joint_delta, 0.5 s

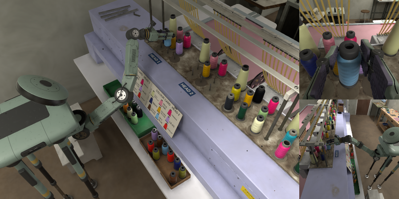R joints 19 117 -56 57 -134 80 38, 956 88 616, 94 -9 -32, -9 -100 0, 42. Torso joints 610. Base. Camera 184 -1057 1561, 31 59 -75, 85 -53 -7

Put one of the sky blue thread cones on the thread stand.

R519479498542495503521478 B500500500
